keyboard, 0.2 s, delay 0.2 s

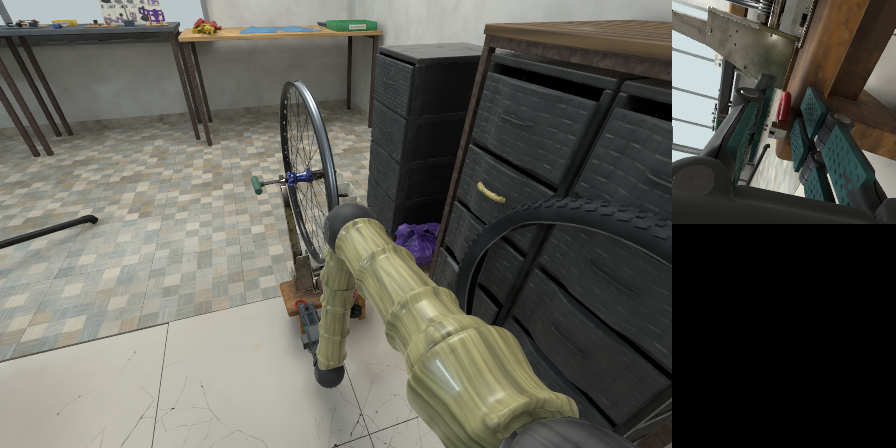R -99 884 709, -35 0 94, 0 100 0, 26. Base. Head -33 36. Camera 1040, 0 59 81, 100 0 0

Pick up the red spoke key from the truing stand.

> x26
